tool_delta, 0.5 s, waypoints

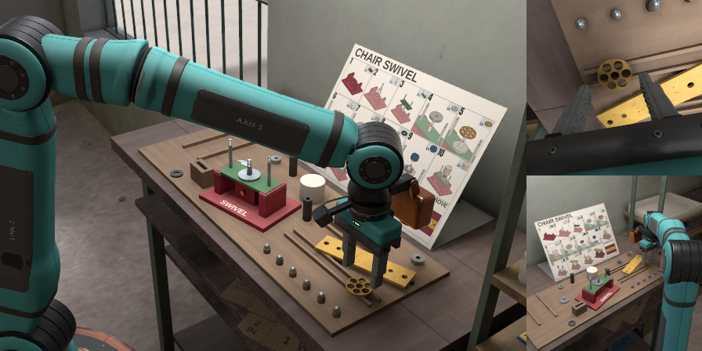R 173 696 840, 0 100 0, -56 0 83, 59. Camera 757, 0 52 86, 100 0 0

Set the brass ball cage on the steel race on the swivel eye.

R502501522500500500497
